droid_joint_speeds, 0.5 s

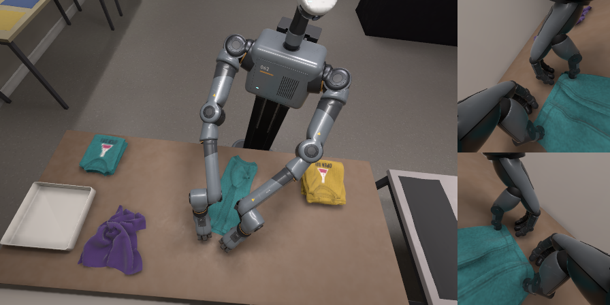R joints 60 11 -66 31 71 -36 0, 711 -55 19, -11 0 -99, 86 49 -10, 35, tips 17 21 123, 26 73 125, 6 73 124, -15 73 121. L joints 61 15 -75 37 72 -34 14, 709 56 18, -13 -3 -99, -91 41 10, 34, tips 16 -21 123, 26 -73 124, 6 -71 124, -15 -73 121. Torso joints 755. Base. Camera 877 40 1085, -48 -13 -87, -39 92 7

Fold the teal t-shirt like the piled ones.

[-0.08, 0.14, -0.02, 0.27, -0.15, -0.02, 0.19, 0.96, 0.003, 0.049, -0.012, -0.002, -0.031, -0.006, 0.000, -0.017, -0.003, 0.001, -0.012, 0.000, -0.04, 0.13, -0.03, 0.24, -0.14, -0.01, 0.18, 0.99, 0.004, -0.047, -0.011, -0.003, 0.027, -0.006, 0.000, 0.020, -0.005, 0.001, 0.012, 0.000, 0.000, 0.000, 0.000, 0.000]
